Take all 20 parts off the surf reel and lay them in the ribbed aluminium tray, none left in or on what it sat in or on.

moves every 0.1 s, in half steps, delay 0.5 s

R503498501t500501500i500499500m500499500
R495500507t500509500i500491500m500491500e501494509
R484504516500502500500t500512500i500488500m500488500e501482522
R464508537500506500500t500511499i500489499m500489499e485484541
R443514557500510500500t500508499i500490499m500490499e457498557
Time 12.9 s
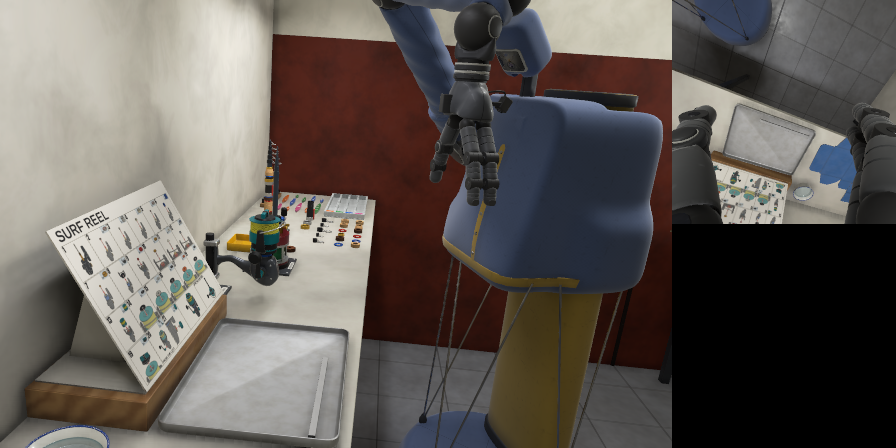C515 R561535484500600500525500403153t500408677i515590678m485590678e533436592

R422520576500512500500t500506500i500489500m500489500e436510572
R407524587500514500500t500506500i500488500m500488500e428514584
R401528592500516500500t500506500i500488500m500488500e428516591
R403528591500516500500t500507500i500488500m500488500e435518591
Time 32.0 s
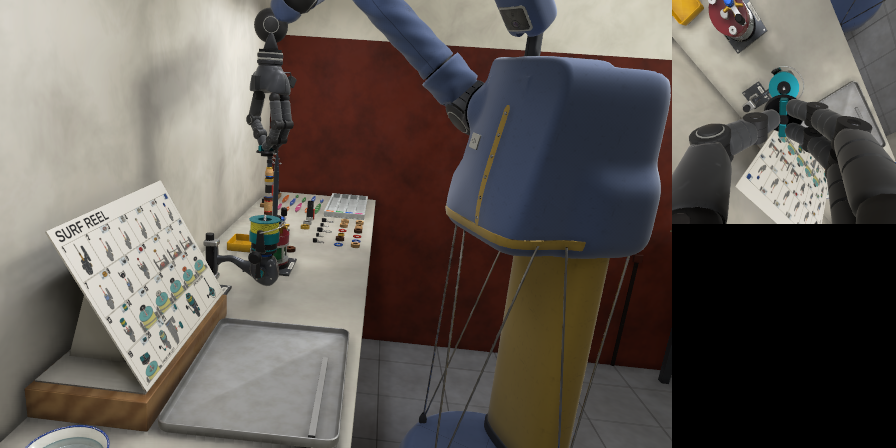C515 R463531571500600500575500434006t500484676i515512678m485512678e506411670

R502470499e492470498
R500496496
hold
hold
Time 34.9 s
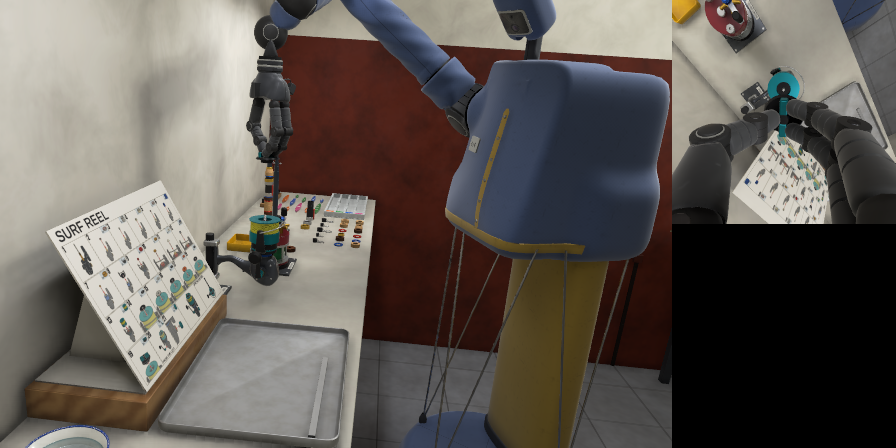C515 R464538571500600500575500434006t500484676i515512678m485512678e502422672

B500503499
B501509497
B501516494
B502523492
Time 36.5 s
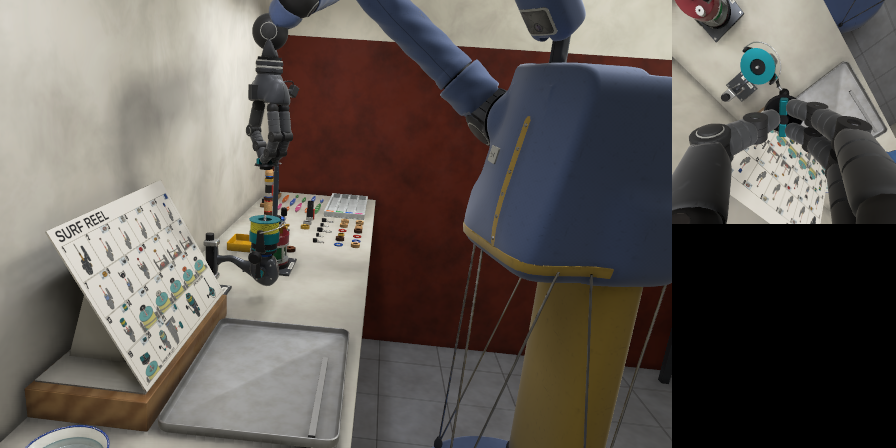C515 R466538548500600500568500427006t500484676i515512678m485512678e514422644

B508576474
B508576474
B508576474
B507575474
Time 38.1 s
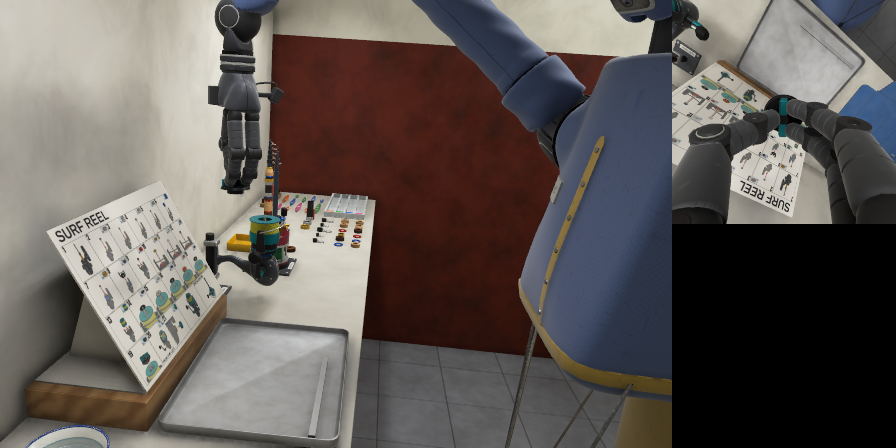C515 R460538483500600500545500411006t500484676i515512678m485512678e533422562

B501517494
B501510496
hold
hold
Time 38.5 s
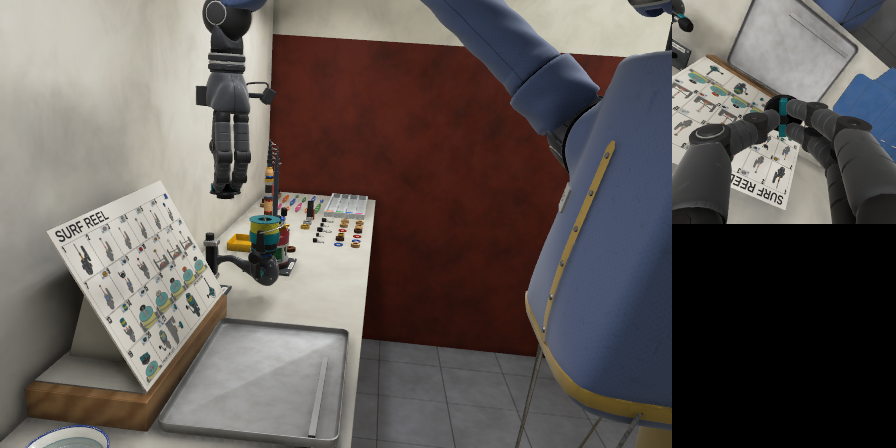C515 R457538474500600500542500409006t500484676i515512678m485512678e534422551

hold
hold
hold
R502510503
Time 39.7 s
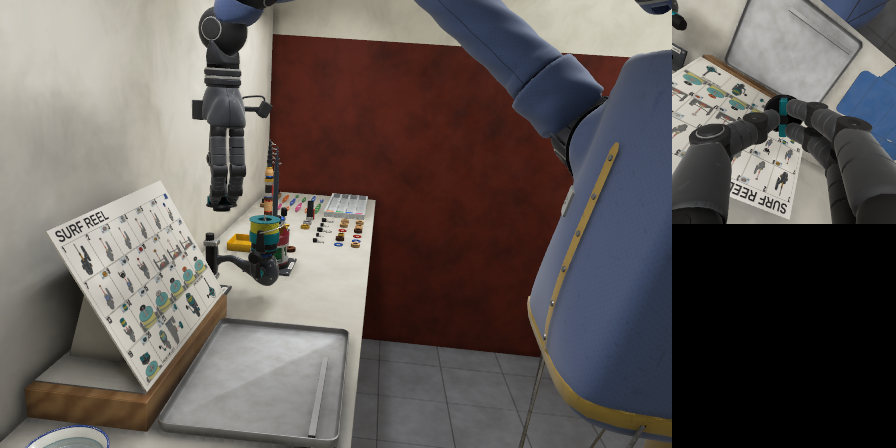C515 R456549478500600500539500408006t500484676i515512678m485512678e532428553

R495612570500504500500e481574543
R495612570501506502500e483576542
R495612568e485572539
R495608563501504502500e484572532
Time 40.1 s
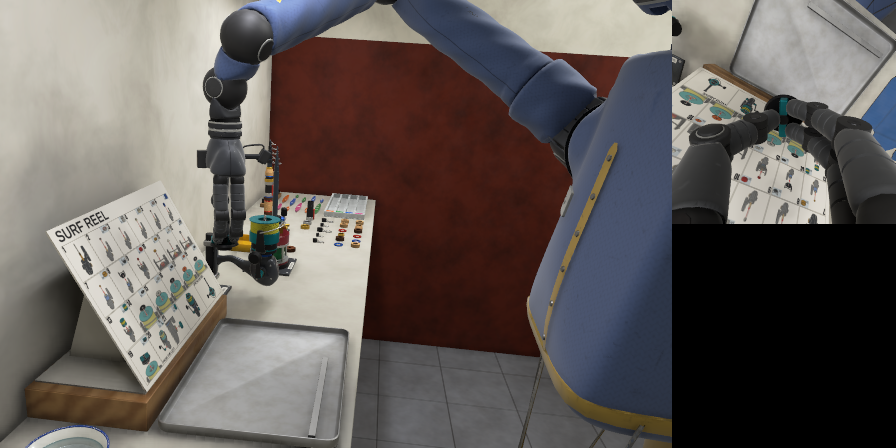C515 R454573493500600500536500407006t500484676i515512678m485512678e528440563

R496604553
R499598538501502502500e485590534
R501586518e485608539
R500562504e491600536
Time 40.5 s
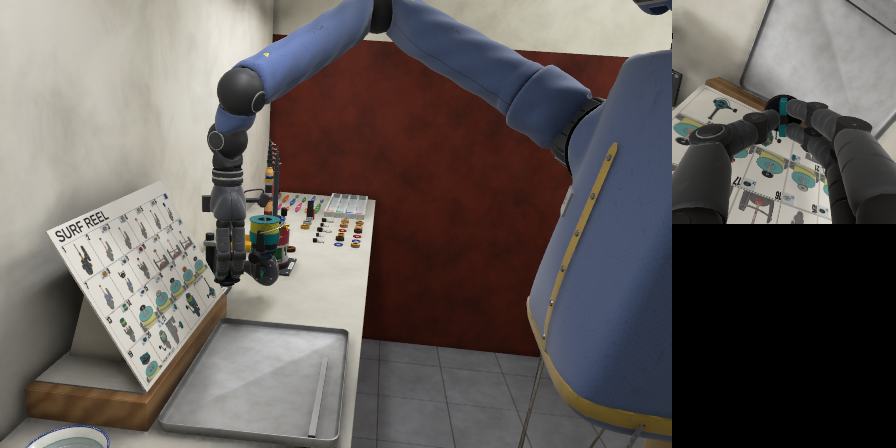C515 R453597508500600500533500406006t500484676i515512678m485512678e524455571

R502544499e495578526
R502528496e496560516
R501520497e498544513
R501510497
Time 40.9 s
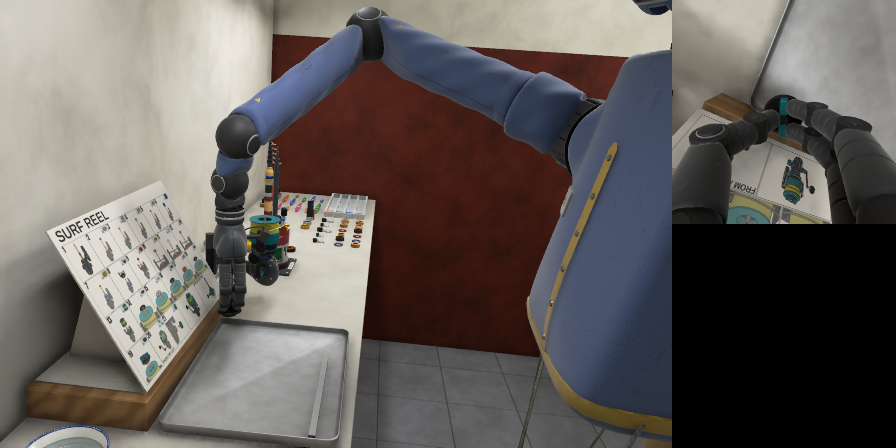C515 R452618517500600500532500405006t500484676i515512678m485512678e521473578

hold
hold
hold
R501500497
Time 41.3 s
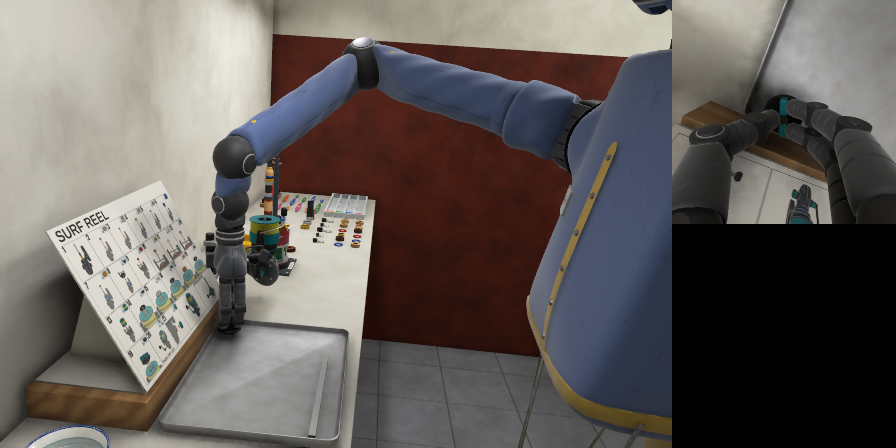C515 R452626517500600500532500405006t500484676i515512678m485512678e521485582

R502502499
R502502499
hold
hold
hold
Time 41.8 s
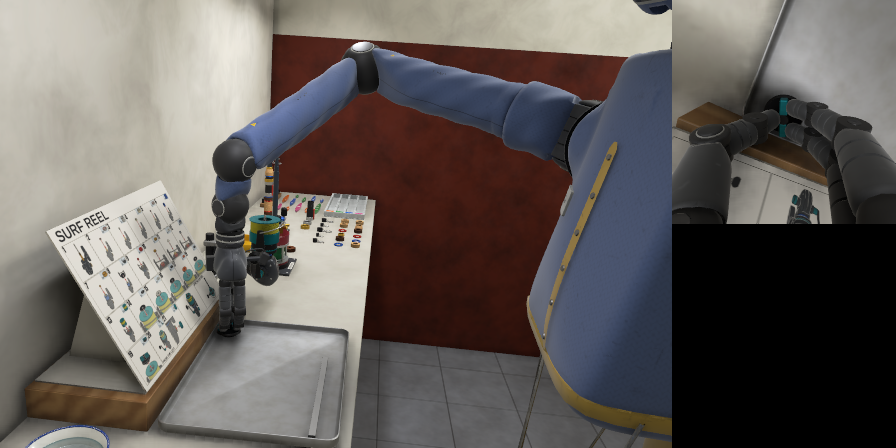C515 R452627517500600500532501405006t500484676i515512678m485512678e521486582

Rt500511496i500491496m500490496
Rt500504499i500497499m500497499
R503498498t500499500i500501500m500501500
Rt500498500i500502500m500502500
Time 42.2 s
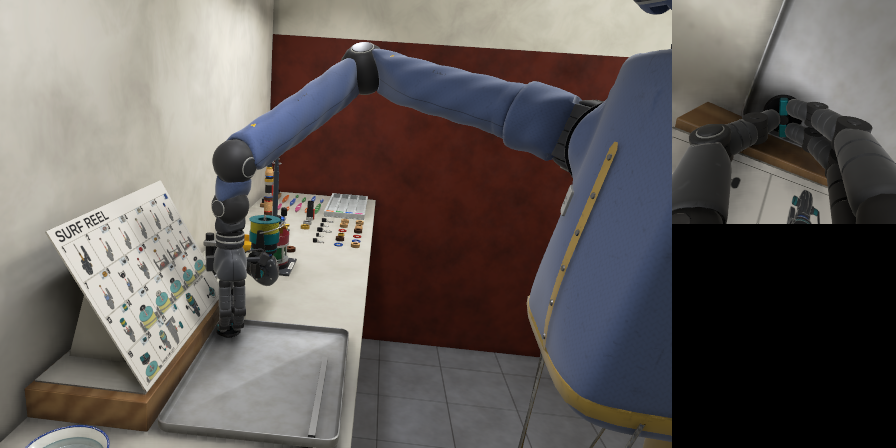C515 R452627517500600501532501405007t500483676i515512678m485513678e521486582

R501496497t500497500i500503500m500503500
Rt500496500i500504500m500504500
Rt500487500i500515500m500515500
R503496498t500480500i500522500m500521500
Rt500475500i500527500m500526500
Rt500474500i500527500m500527500
Rt500481500i500520500m500520500
R500498500500502500500i500512500m500512500
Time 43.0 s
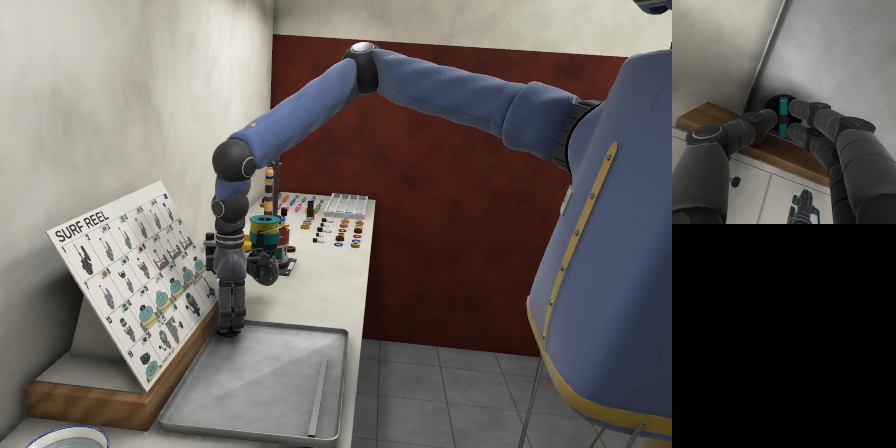C515 R452627517500600500532500405016t500479676i515516678m485517678e521486582

Rt500487501
Rt500493500
R501494497
R499480498e499488498
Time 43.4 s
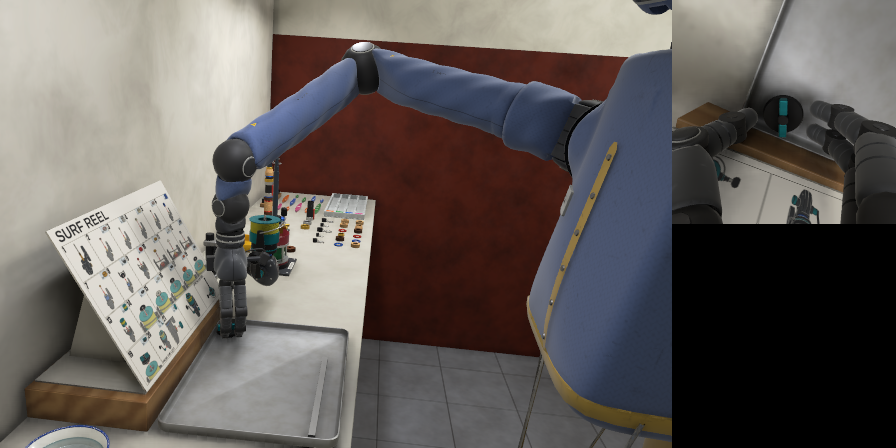C515 R452626517500600500532500405071t500454676i515547678m485547678e521486582

R499464498e500472500
R499448498e500460500
R502448496t500501500e500462500
R502458496t500502500e498468501
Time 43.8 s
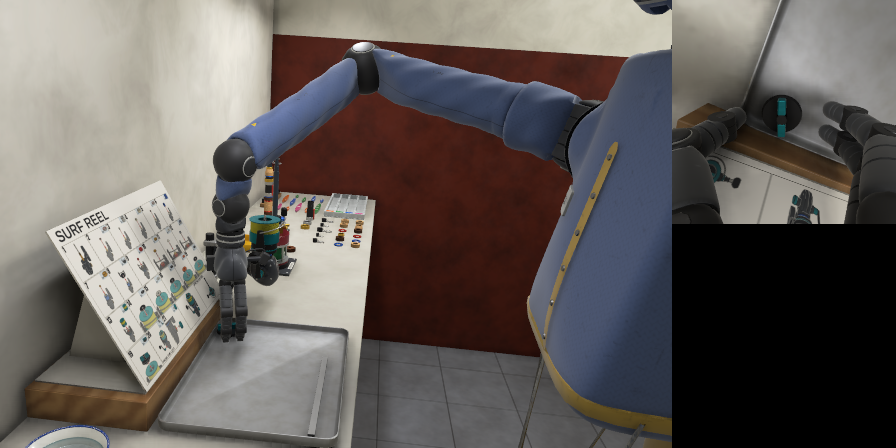C515 R452627517500600500531500405090t500443677i515555678m485555678e521486582

R502458499e497466499
R500456500t500502500e497462499
R501452497e497460499
R502460496e497464499
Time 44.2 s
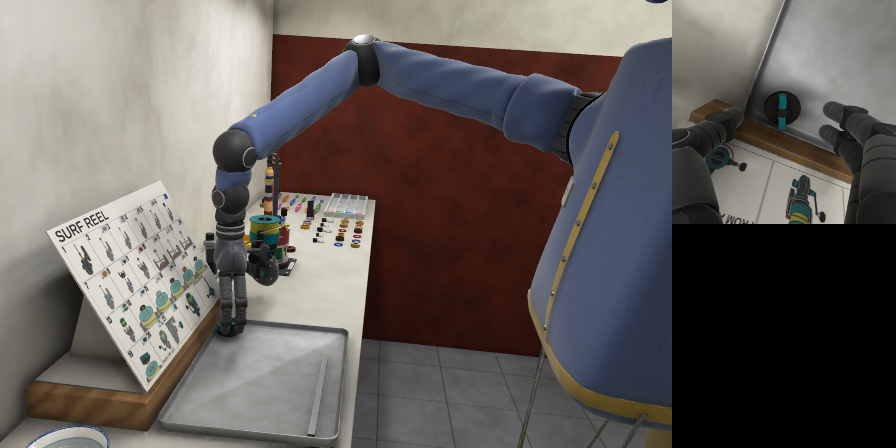C515 R452619517500600500531500405092t500440676i515555678m485555678e521478583

R501472497e496474498
R502488499
hold
hold
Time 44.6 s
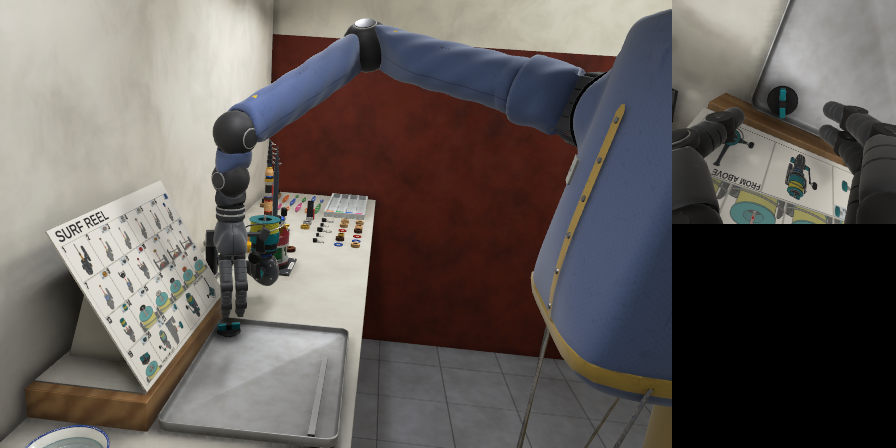C515 R452610517500600500531500405090t500442676i515555678m485555678e521469583

hold
hold
R513488502
R527480507500504500500
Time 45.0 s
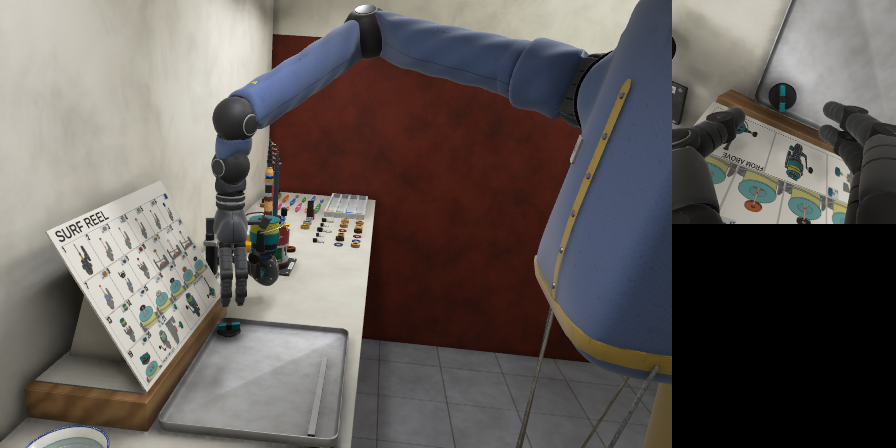C515 R452606517500600500531500405090t500443676i515555678m485555678e521466582

R550462517500508500500
R572448525500512500500
R591432533500514500500e573466562
R600424537500516500500e585462566
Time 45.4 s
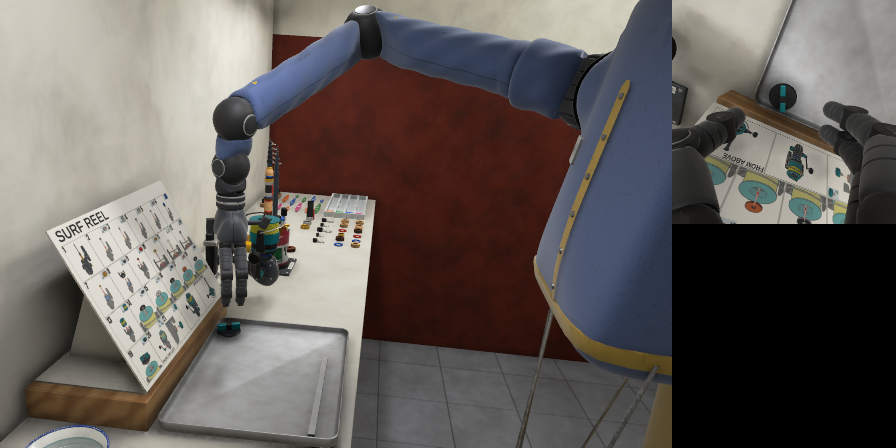C515 R452606517500600500531500405090t500443676i515555678m485555678e522465583

R601420543501516497500e592464567
R599418546501516497500e598472565
R593414552501518497500e606472563
R580412558501518497500e608474558
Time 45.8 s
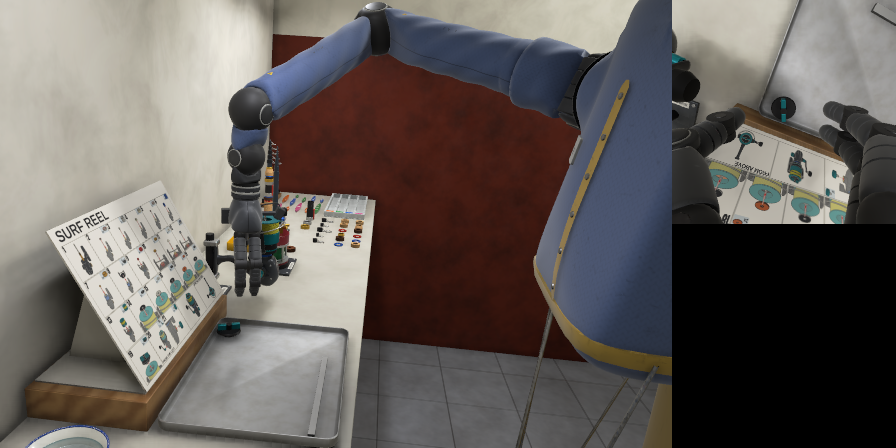C515 R464598522499600500525500403090t500443676i515555678m485555678e533460593

R552416562501516497500e592478543
R518428566501516497500e572486532
R474448575501518497500e540492516
R436470581501518497500e508498502
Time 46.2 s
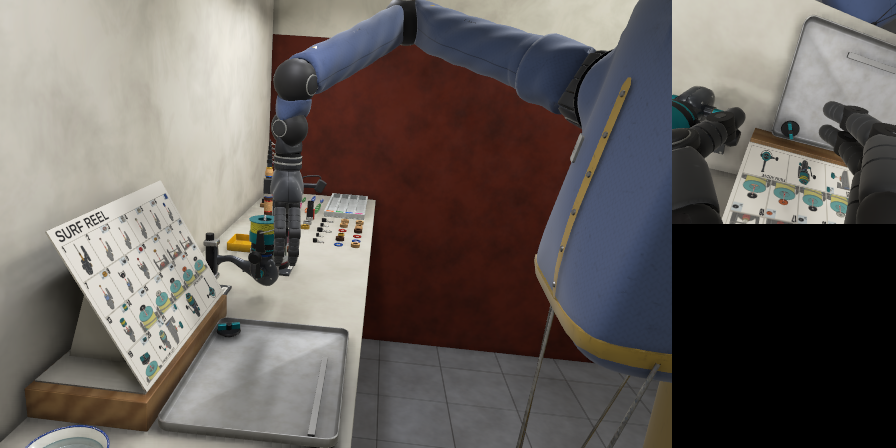C515 R484581531499600500513500401090t500443676i515555678m485555678e555452607

R407490582501518497500e478502490
R397504574502518499500e457508481
R401512565503516501500e451510480
R416514554503514501500e454512481
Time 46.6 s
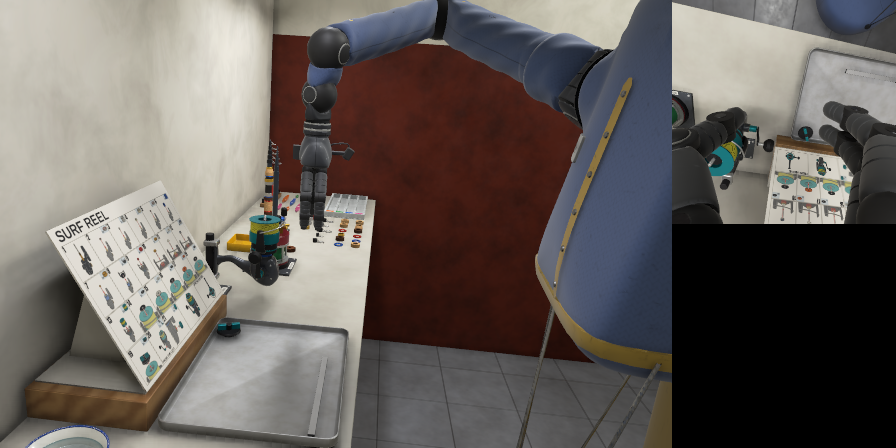C515 R493566545499600500501500400090t500443676i515555678m485555678e571449615

R439510538501510502500e462510483
R461506520502506503500
R483500507
hold
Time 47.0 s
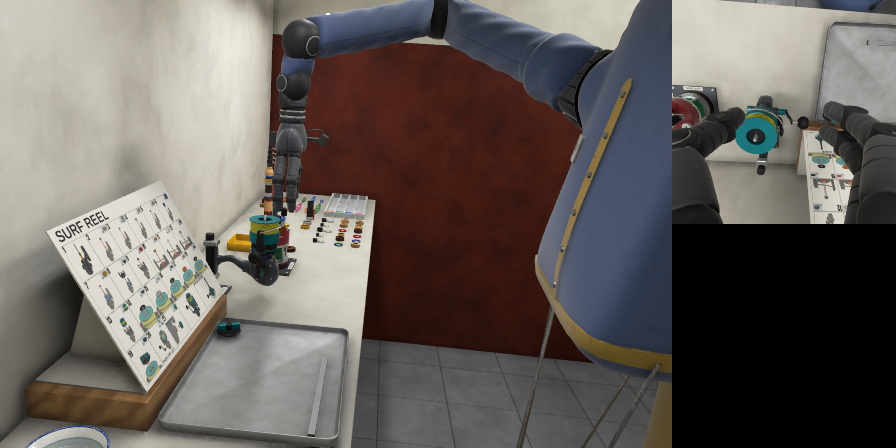C515 R473565562501600499488499401090t500443676i515555678m485555678e564449612

R501496497
hold
hold
hold
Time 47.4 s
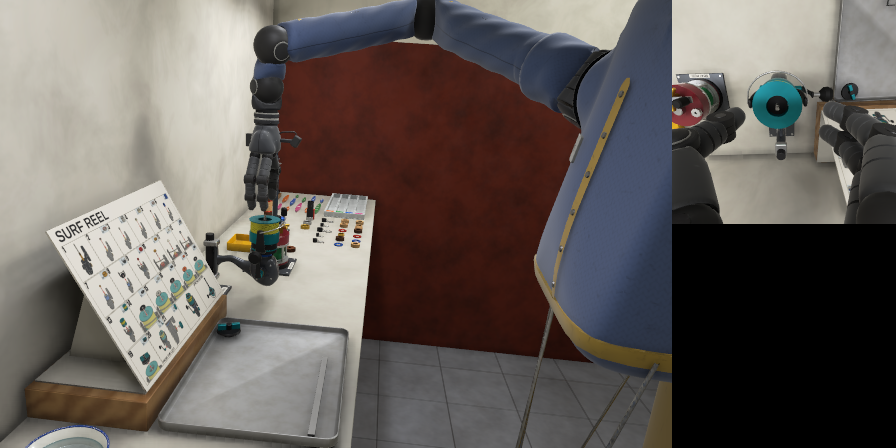C515 R462567570500600499482500402090t500443676i515555678m485555678e559450609

R505510501
R507524505
R510542508
R507550508
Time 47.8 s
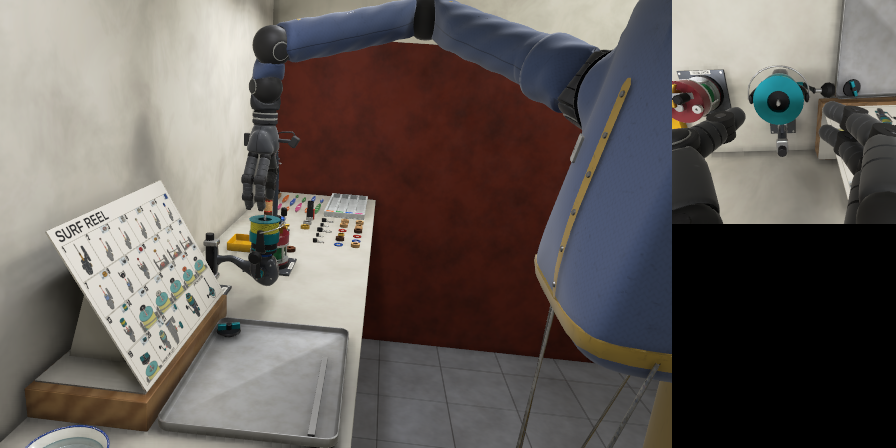C515 R461567570500600500482500402090t500443676i515555678m485555678e559450609

R505544501
R503530498500500500500
R502512496
hold
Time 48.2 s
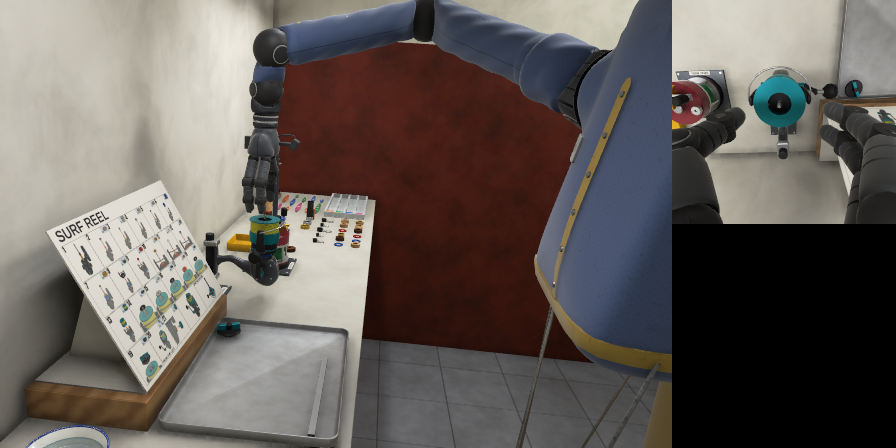C515 R462571571500600500482500402090t500443676i515555678m485555678e559453610

hold
Rt500504500i500496500m500496500
Rt500505500i500495500m500495500
Rt500505500
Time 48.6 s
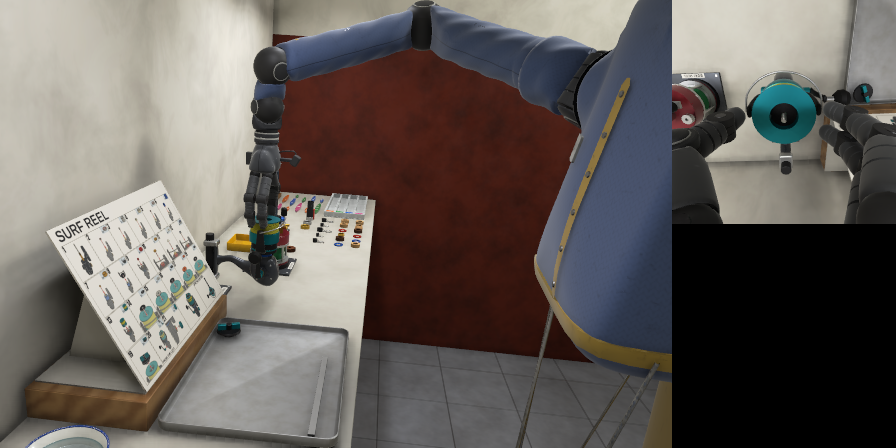C515 R463580572500600500482500402090t500443676i515555678m485555678e558457611

Rt500505500i500495500m500495500
Rt500505500i500495500m500495500
Rt500505500i500495500m500495500
Rt500505500i500495500m500495500
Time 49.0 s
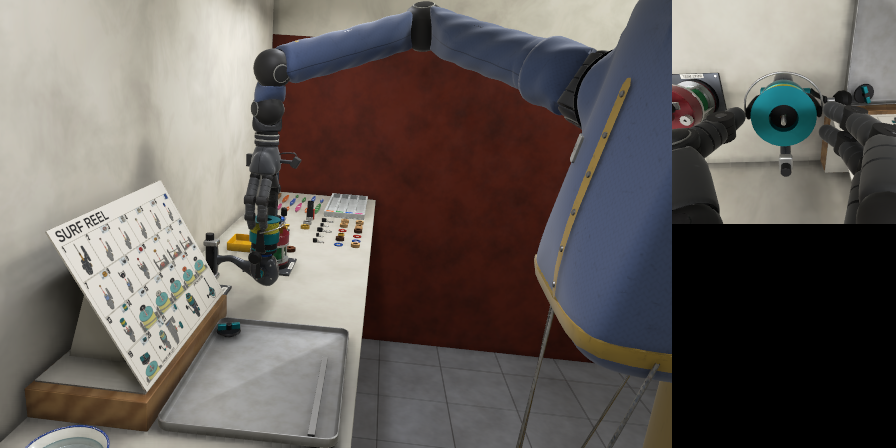C515 R463580571500600500482500402086t500445676i515553678m485553678e558457611

Rt500499500i500495500m500495500
Rt500504500i500497500m500497500
Rt500512499i500492499m500492499
Rt500521497i500487498m500487498
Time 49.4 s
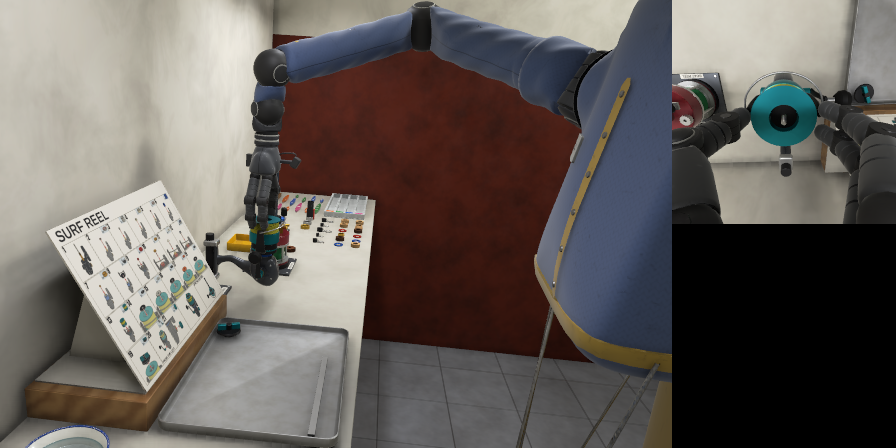C515 R463580571500600500482500402075t500451676i515547678m485548678e558457611

Rt500522496i500485497m500485497
Rt500522495i500483497m500483497
hold
hold
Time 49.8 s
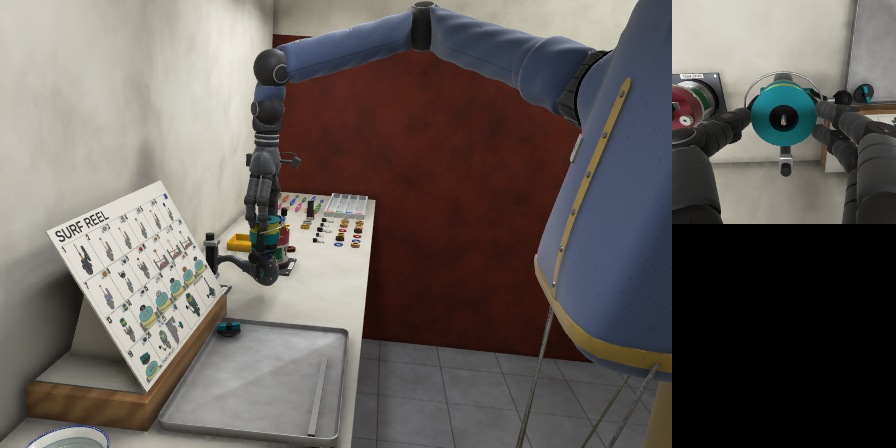C515 R463580571500600500482500402072t500451677i515545678m485545678e558457611

hold
hold
R501494497
Re495496496
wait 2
R502482496
R502466496
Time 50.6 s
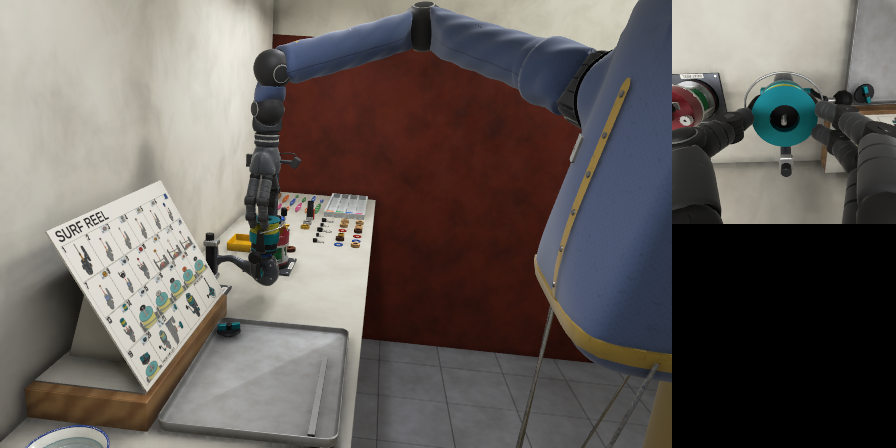C515 R463580572500600500482500402069t500454676i515545678m485544678e558457611

R501450497
R501438497
R502426496
R503418494e509464492
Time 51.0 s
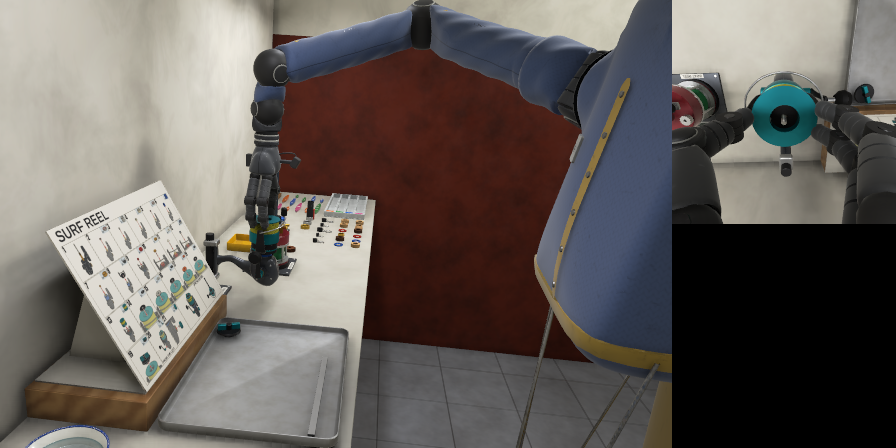C515 R463580572500600500482500402069t500454676i515545678m485544678e558456610

R509422483500494500500
R517434465502484499500
R532460435502468499500
R543488408499454498500e491486489
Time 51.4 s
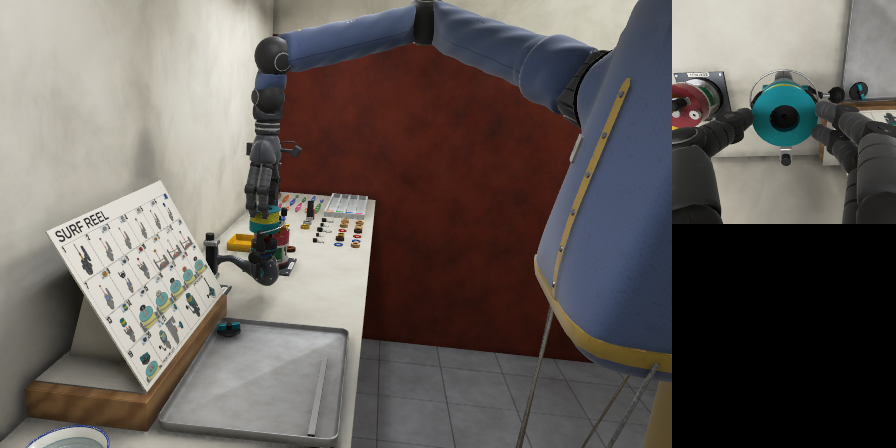C515 R463570571500600500482500402069t500454676i515544678m485544678e561451610

R552520391499442498500e484494488
R553544385499434498500e473502486
R551570394499434498500
R546586404497434499500
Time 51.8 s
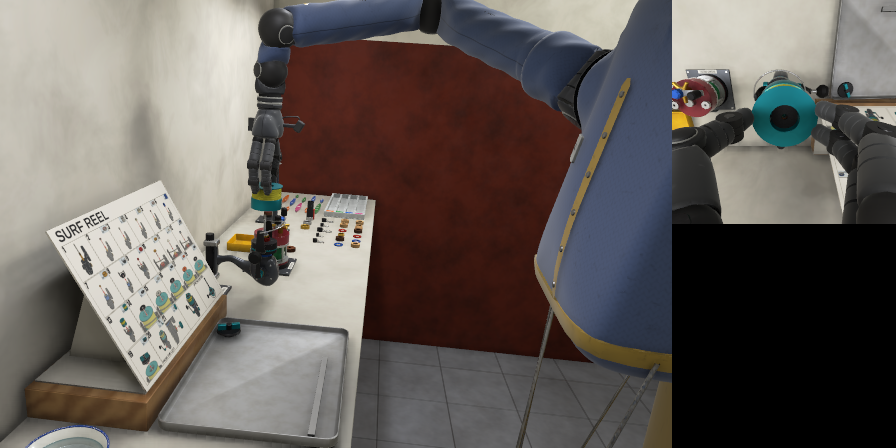C515 R465555567499600500490500401069t500454676i515545678m485545678e563444609

R544596409497436499500e448540482
R543598410498436501500e442538476
R543596410498438501500e439540471
R544594412498438501500e436544466
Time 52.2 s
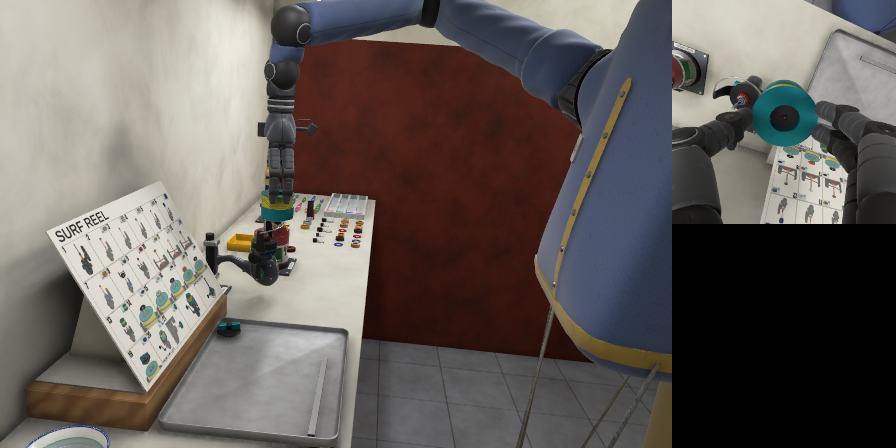C515 R475562545500600501532501405069t500454676i515545678m485545678e557444605

R540584418497444499500e439546466
R534570431497452499500
R525550451498466501500e467552487
R517528469500480500500e484558505
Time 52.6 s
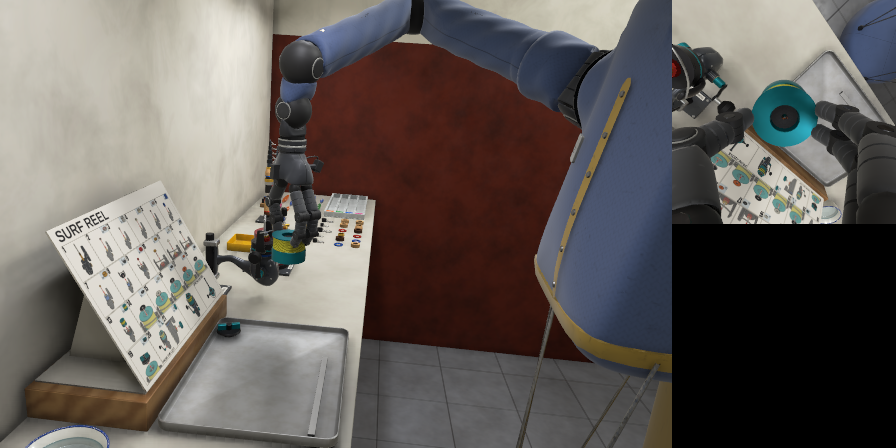C515 R484582526500600501572500430069t500454676i515545678m485545678e544450599

R510510485498490501500
hold
hold
hold
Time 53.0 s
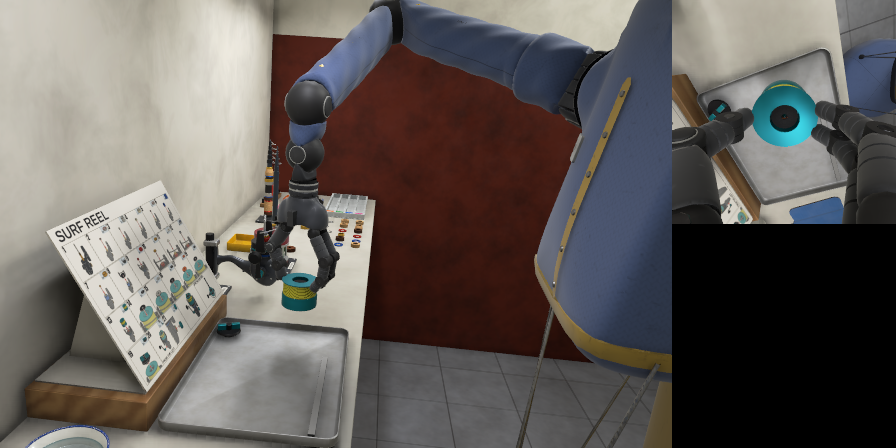C515 R491599510501600500593500462069t500454676i515545678m485545678e532459593

R501510497
R503526498
R504548500
R504562500500502500500
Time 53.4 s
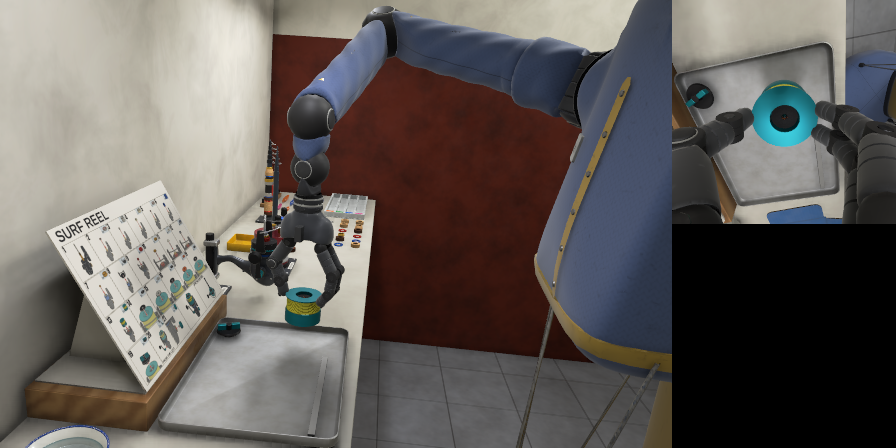C515 R493602508500600500595500468069t500454676i515545678m485545678e532464594

R503556498e492558502
R503542498e503562512
R503526498e503546510
R503520498t500516497i500487498m500488498e500528504
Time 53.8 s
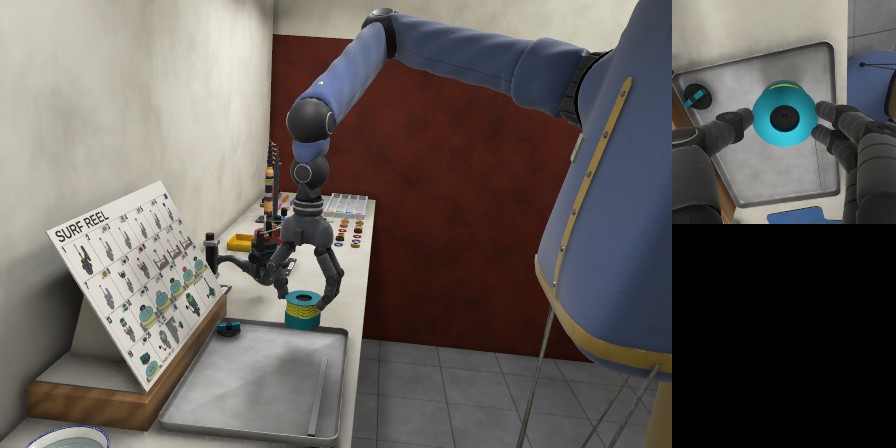C515 R493606508500600500595500468069t500454676i515545678m485545678e531468593

Rt500505500i500496500m500496500e502514503
Rt500499500i500501500m500501500
Rt500498500i500502500m500502500
Rt500497500i500503500m500504500
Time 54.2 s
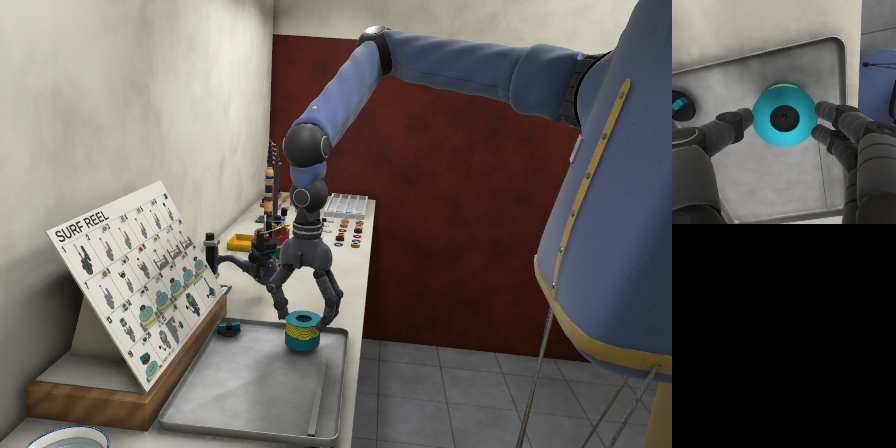C515 R493618508501600500595499467069t500454676i515545678m485545678e530479594

Rt500497500i500504500m500504500
Rt500489500i500512500m500512500
Rt500491500m500510500
Ri500507500
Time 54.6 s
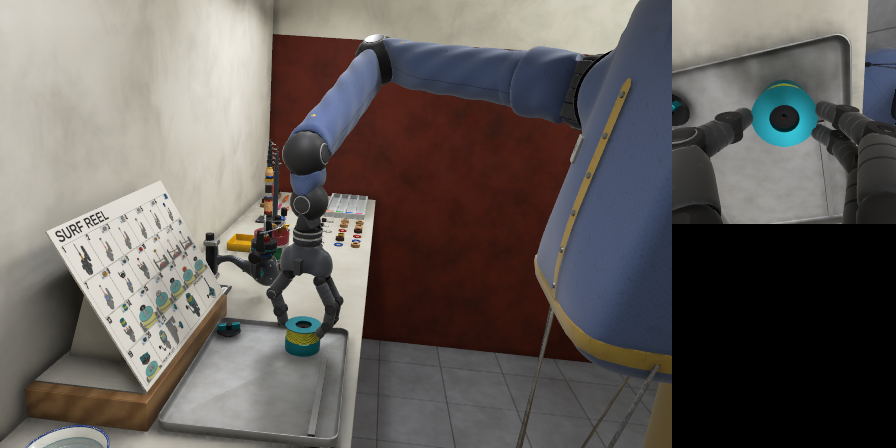C515 R493620508500600500594500467073t500451676i515546678m485546678e529480594

R502498499
hold
hold
hold
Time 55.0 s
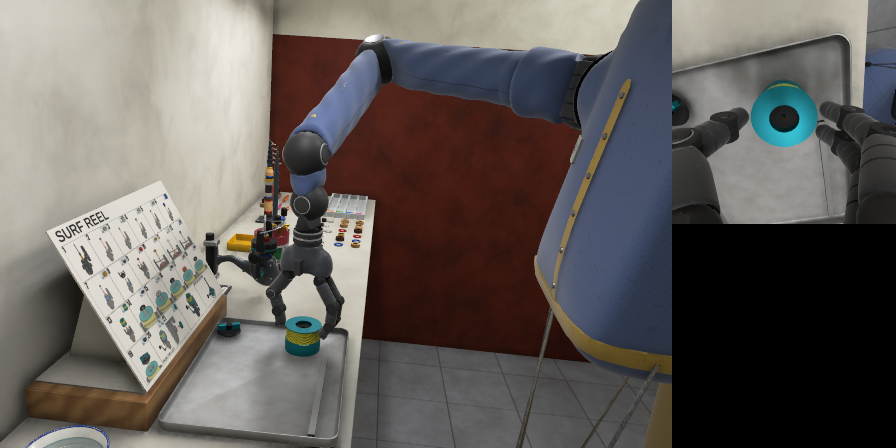C515 R493620508500600500595500467091t500442677i515556678m485556678e529480594

hold
hold
hold
R502498499
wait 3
R502500499490500503500
R503504501477500509500
R506506506465500511500e605528589
R505506509457500514500e623532592
R504506507452500517500
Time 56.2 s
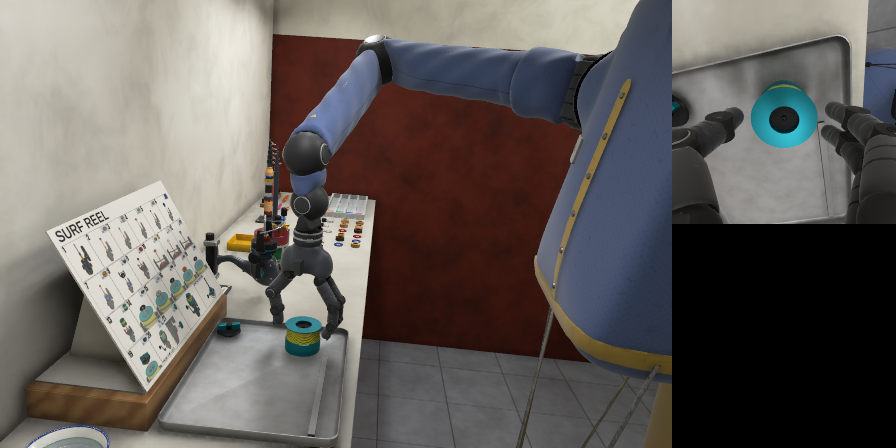C515 R493620508500600500595500467095t500441676i515558678m485558678e530480595

R503508505450500518500
R501510506448500519500
R502512508445502521500
R502514508445502521500e619560544
